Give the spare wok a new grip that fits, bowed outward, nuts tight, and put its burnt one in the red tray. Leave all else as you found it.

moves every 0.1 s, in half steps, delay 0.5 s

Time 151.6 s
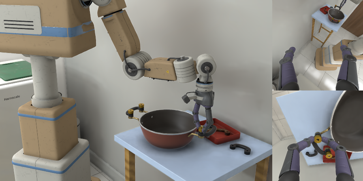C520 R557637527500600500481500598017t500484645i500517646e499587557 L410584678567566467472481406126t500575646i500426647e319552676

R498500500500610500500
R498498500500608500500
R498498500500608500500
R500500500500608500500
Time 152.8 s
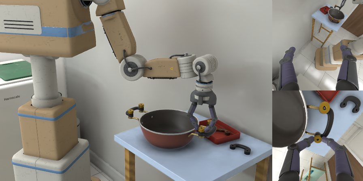C520 R557637528500600500579500439017t500484645i500517646e496586552 L410584679567566467472481406126t500575646i500426647e320552676

R498498498500606500500
R498500498500606500500
R500500496500608500500
R498500498500606500500e508496499
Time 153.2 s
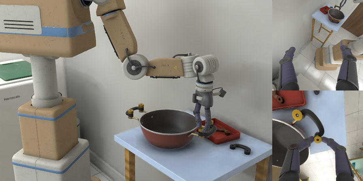C520 R557637528500600500509500400017t500484645i500517646e499585549 L410584679567566467472481406126t500575646i500426647e319552676

R498498498500608500500e500500502
R498500498500608500500e500502502
R498500498500610500500e500502502
R498498498500608500500e498502502
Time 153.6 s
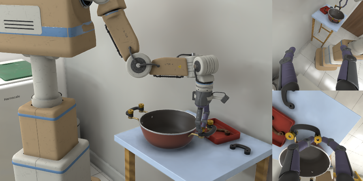C520 R558638528500600500435500424017t500484645i500517646e502583547 L410584678567566467472481406126t500575646i500426647e319552676

R498500498500608500500
R498500498500608500500e504498500
R498500498500600500500
R498500498500564500500
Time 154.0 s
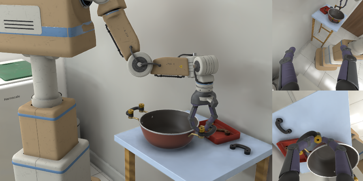C520 R558638528500600500401500485017t500484645i500517646e502583547 L410584678567566467472481406126t500575646i500426647e319552676

hold
Re494504505
hold
hold
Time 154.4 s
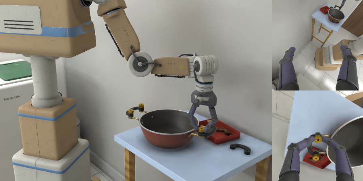C520 R557638528500600500426500567017t500484645i500517646e502582546 L410584678567566467472481406126t500575646i500426647e320552676

hold
R498498500t500512495i500481492
R498496500t500504499i500493498
R498498500502496500500t500499500i500501500
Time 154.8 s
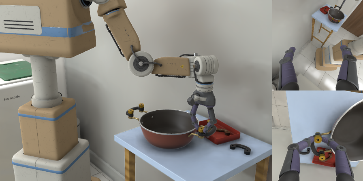C520 R557638527500600500434500575017t500484645i500517646e502582546 L410584678567566467472481406126t500575646i500426647e320552676

R498498500500488500500t500497500i500503500
R498498500500452498500t500496500i500505500
R498496498500412498500
R498496498500394500500t500498500i500502500
R496498498500390500500t500498500i500501500
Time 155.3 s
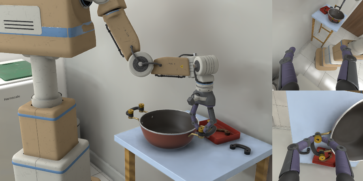C520 R557637528500600500433500574018t500483646i500518646e502582546 L410584678567566467472481406126t500575646i500426647e320552676

R498496498500390500500t500498500i500501500
R498496498500390500500t500498500
R498498500502392498500
R498498500502390498500
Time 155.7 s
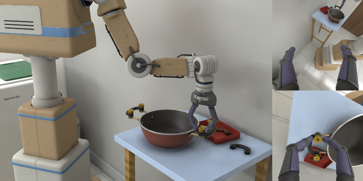C520 R558637528500600500407500538027t500478646i500522646e500584547 L410584678567566467472481406126t500575646i500426647e320552676

R498496498500392500500
R498496498500392500500
R498498498500388498500
R498498498500390498500
